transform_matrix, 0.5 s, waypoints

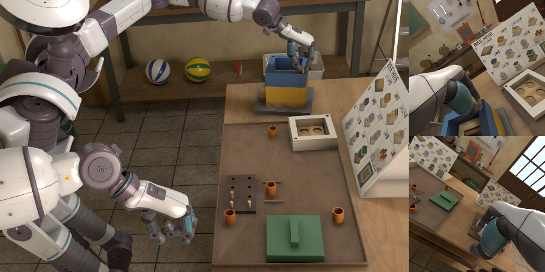R 396 -499 281, -1 0 -100, 99 -13 -1, 21, tips 21 29 153, 23 86 155, 9 55 93. L 866 378 203, 7 -4 -100, -98 18 -8, 0, tips 21 -45 152, 24 -70 155, 9 -55 80. Base. Camera 516 -1236 1054, -3 82 -57, 99 -4 -10
right matrix: 0.127 0.992 -0.008 0.396 0.992 -0.127 -0.004 -0.499 -0.005 -0.008 -1.000 0.281; gripper: 0.021; thumb: 0.021 0.029 0.153; index: 0.023 0.086 0.155; middle: 0.009 0.055 0.093
left matrix: -0.184 -0.980 0.070 0.866 -0.983 0.181 -0.041 0.378 0.028 -0.076 -0.997 0.203; gripper: 0.000; thumb: 0.021 -0.045 0.152; index: 0.024 -0.070 0.155; middle: 0.009 -0.055 0.080
base: 0.000 0.000 0.000

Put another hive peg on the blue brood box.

left matrix: -0.184 -0.980 0.070 0.866 -0.983 0.181 -0.041 0.378 0.028 -0.076 -0.997 0.197; thumb: 0.022 -0.049 0.151; index: 0.025 -0.065 0.153
